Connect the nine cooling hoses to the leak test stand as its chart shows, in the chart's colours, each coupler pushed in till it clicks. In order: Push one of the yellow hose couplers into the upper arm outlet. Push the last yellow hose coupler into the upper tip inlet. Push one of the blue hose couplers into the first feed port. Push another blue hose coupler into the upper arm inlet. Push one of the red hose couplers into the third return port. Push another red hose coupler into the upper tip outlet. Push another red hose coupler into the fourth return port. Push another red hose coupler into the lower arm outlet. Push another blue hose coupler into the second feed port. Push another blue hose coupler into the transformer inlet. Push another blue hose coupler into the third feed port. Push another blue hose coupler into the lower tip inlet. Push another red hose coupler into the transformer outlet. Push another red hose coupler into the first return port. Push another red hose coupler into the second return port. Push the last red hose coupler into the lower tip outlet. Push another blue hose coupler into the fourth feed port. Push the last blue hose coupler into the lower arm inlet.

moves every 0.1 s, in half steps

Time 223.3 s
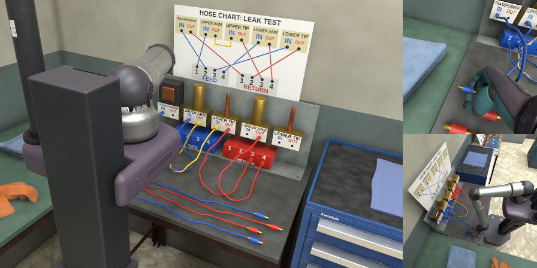C528 R421703545462590523552500586005t518532606i518560608m507544574r490540566l478539559e470583524

Rt502519489i504481488
Ri504482489m500500497r500500497
Rm500500497r500500497l501500498
Rm500500497l501500498
Rm500500497r500500497l500500498
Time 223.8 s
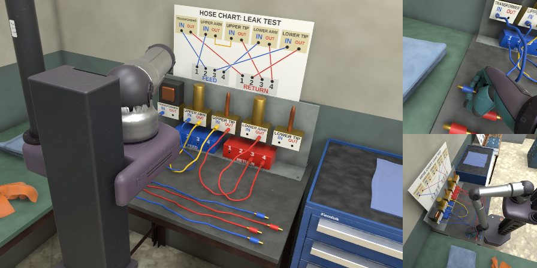C528 R421703545462590523552500586002t518534606i518558607m507544569r490540561l479539555e470583524

Rm500500497r500500497l500500498
hold
Rm500500497r500501497l500501498
hold
hold
R507478492500502500500m500501498r499501499l500501499
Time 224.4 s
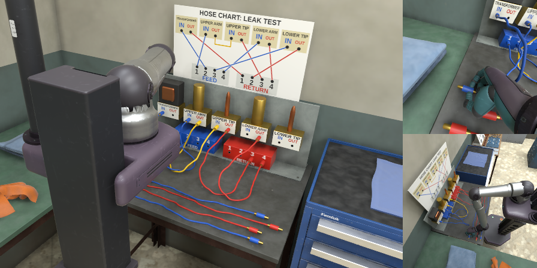C528 R421703545462590523552500586002t518534606i518558607m507544564r491541557l479540552e470583524

R516456487500504500500
R528422477499508502500
R537396472499512502500r500502499l500501499e546416492
R544376466499514502500
R546368464499516502500
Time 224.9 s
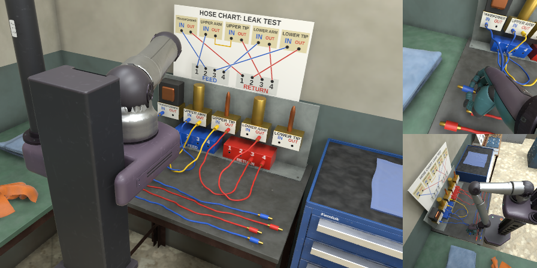C528 R426689541463590524557501582003t518534606i518558608m507545563r490543556l478542551e476571523

R551366469499520502500
R557372480499526502500
R565392500499534504500
R568418523499542504500
R569448542498546506500
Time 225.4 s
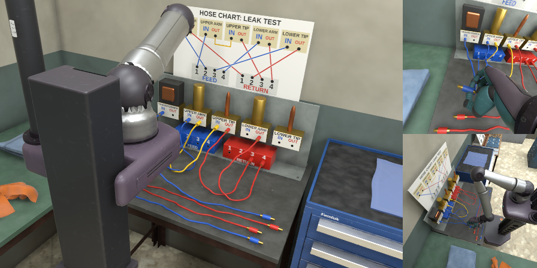C528 R435667539466589529569502573003t518534606i518558608m507545563r490543556l478542551e485550517

R567468554496550505500
R566482561496550505500
R568486563496550505500
R570490558498550506500e529496488
R573492555498552506500
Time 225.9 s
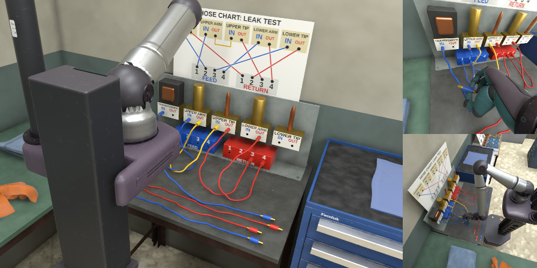C528 R450662551475589538590507544003t518534606i518558608m507545563r490543556l478542551e490544513

R577494545498552506500
R581496540496552505500
R584496533496550505500
R588496528496550505500
R589498524498550506500
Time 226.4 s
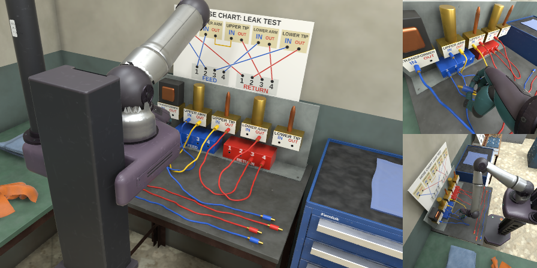C528 R466661559485589543599511511003t518534606i518558608m507545563r490543556l478542551e496544510

R592498523498552506500
R593498521498552506500
R593500521496552505500
R592506523496550505500e533526492
R591518525496550505500
